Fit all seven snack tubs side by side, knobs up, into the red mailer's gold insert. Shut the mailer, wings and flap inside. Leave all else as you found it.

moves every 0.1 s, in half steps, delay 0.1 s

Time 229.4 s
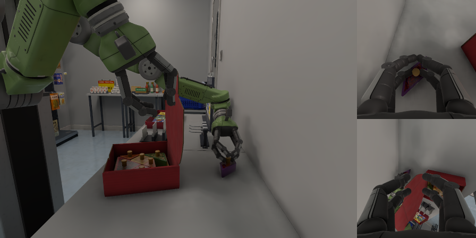C513 R489514346544585530415550483024t518480646i518520647m482520647r482480646e407507356 L541567400500565424400500500000t518507646i518494646m482485646r482513646e471494458

hold
L496496501
hold
hold
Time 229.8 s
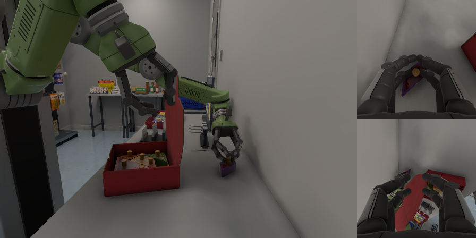C513 R489514346544585530415550483024t518480646i518520647m482520647r482480646e407507356 L541567400500565424400500500000t518507646i518494646m482485646r482513646e471494458

hold
Lt500499499i500502499m500504499
Lt500504500i500497500m500501500r500500499
Lt500510501i500490501m500497500r500504500
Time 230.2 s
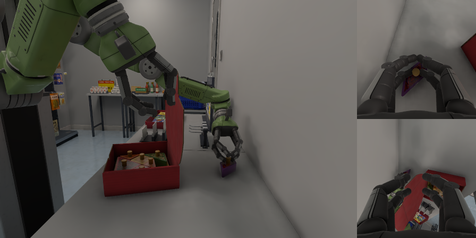C513 R489514346544585530415550483024t518480646i518520647m482520647r482480646e407507356 L541567400500565424400500500000t518507646i518493646m482485646r482513646e471494458

Lt500512501i500487501m500495500r500506500
Lr500506501
Lr500504500
hold
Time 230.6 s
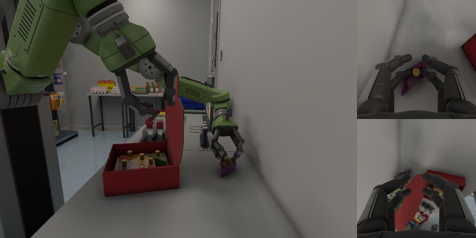C513 R489514346544585530415550483024t518480646i518520647m482520647r482480646e407507356 L541566400500565424400500500021t518519647i518482647m482481646r482519647e471494458

hold
L496490501
L496476501e488520500
L490462502
L478452500
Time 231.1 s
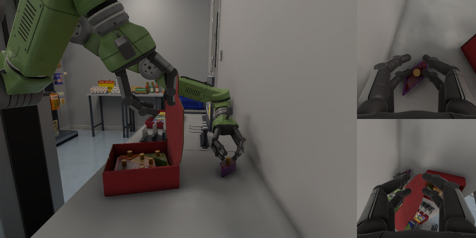C513 R490514346544585530415550483024t518480646i518520647m482520647r482480646e407507356 L542564400500565424400500500023t518520647i518480647m482480646r482520646e470495458

L476452501
L492466502500496500500
L509488502e510482500
L513512502500498500500e518478498
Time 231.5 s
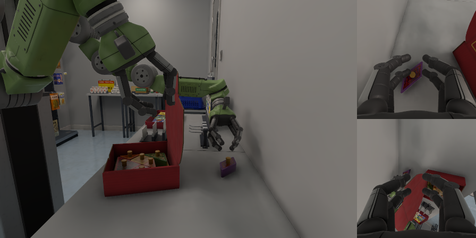C513 R489514346544585530415550483024t518480646i518520647m482520647r482480646e407507356 L539556400501565424400500499024t518520647i518480647m482480646r482521646e463502459

L506522501e516486497
Le508496498
L498502500
hold
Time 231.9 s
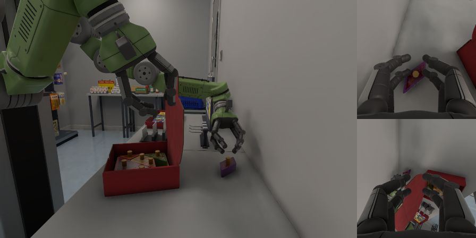C513 R490514346544585530415550483024t518480646i518520647m482520647r482480646e407507356 L541559401502565424400500497024t518520647i518480647m482480646r482520646e465499458

hold
L498512502
L498526502
L498532500
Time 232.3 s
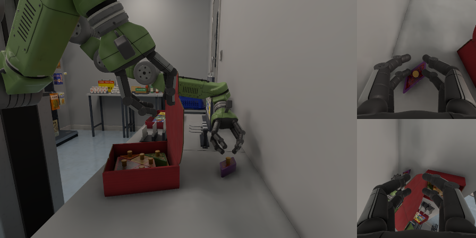C513 R489514346544585530415550483024t518480646i518520647m482520647r482480646e407507356 L541560401502565424400500497024t518520647i518480647m482480646r482520646e466499458

L498528500
L496516501
hold
hold
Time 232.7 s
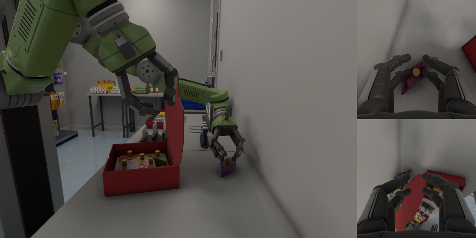C513 R490514346544585530415550483024t518480646i518520647m482520647r482480646e407507356 L541566401502565424400500497024t518520647i518480647m482480646r482520646e468497458

hold
L496498501
Lt500497500i500503500m500502500r500498500
Lt500495500i500505500m500504500r500496500
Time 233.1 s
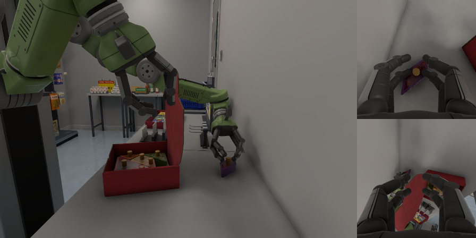C513 R489514346544585530415550483024t518480646i518520647m482520647r482480646e407507356 L541566401502565424400500497024t518520647i518480647m482480646r482520646e468497458

Lt500495500i500505500r500496500
Lt500495500i500505500m500504500r500496500
Lt500495500i500505500m500504500r500496500
Lt500495500i500505500m500504500r500496500
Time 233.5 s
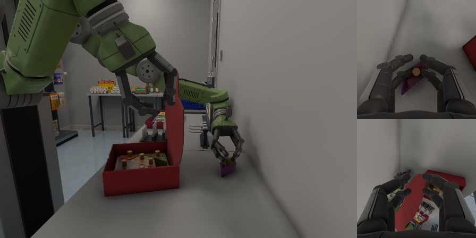C513 R489514346544585530415550483024t518480646i518520647m482520647r482480646e407507356 L542566401502565424400500497013t518514647i518485647m482484646r482517646e468497458

Lt500495500i500505500m500501500r500495500
Lt500495500i500505500m500499500r500501500
Lt500495500i500505500r500501500
Lt500499499i500501499m500502499r500498499
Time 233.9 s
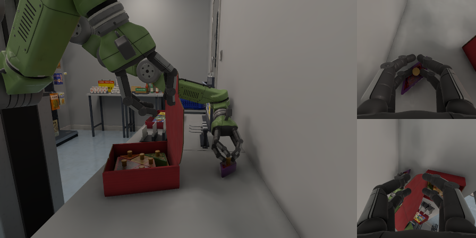C513 R489514346544585530415550483024t518480646i518520647m482520647r482480646e407507356 L541566401502565424400500497000t518507647i518491647m482484647r482515647e468497458

L495494503t500497498i500505497m500508497r500492497
L493482505t500495497i500509496m500511497r500488496
L490470510500498500500
L475466529t500497499i500504498m500506498r500493498
